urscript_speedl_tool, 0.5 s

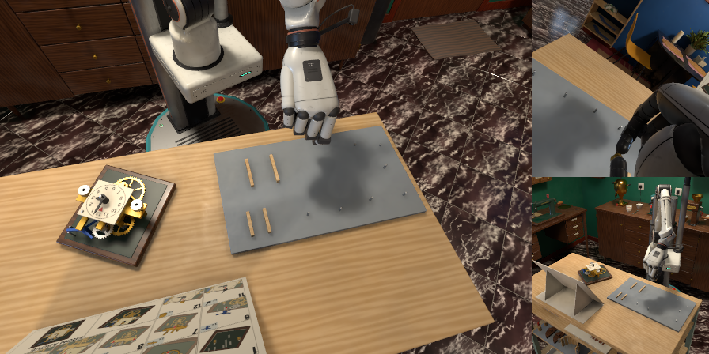R 129 536 415, 3 100 -8, 18 -8 -98, 0, tips 24 51 155, 26 79 157, 9 64 89, -15 61 79, -31 59 72. Base. Camera 661, 4 87 49, 100 -5 0

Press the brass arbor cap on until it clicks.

speedl(in_tool([-0.235, 0.042, -0.023, 0.00, 0.00, 0.00]), a=5)
rq_move(255)
set_thumb([0.000, 0.000, 0.000])
set_index([0.000, 0.000, 0.000])
set_middle([0.000, 0.000, 0.000])
set_ring([0.000, 0.000, 0.000])
set_little([0.000, 0.000, 0.000])
set_base([0.000, 0.000, 0.000])
